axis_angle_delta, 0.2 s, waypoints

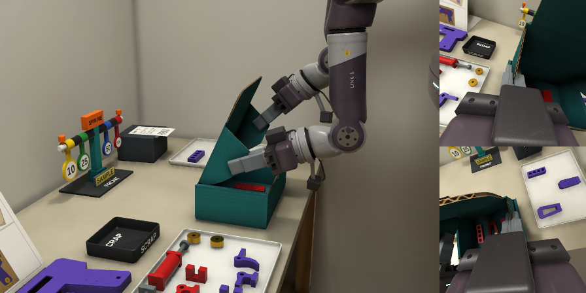R 487 -199 981, 72 -2 -70, -7 -100 -4, 2. L 487 3 946, 93 8 -36, 11 -99 4, 6. Base. Camera 241 855 1276, 30 -90 -31, -95 -31 0

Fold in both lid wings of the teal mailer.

right position: -1.0 -0.1 -1.0; rotation: -0.01 -1.00 0.08 6.0; gripper: 0.3
left position: -0.6 0.0 -0.9; rotation: 0.05 -1.00 -0.07 7.0; gripper: 0.5
base: 0.0 0.0 0.0
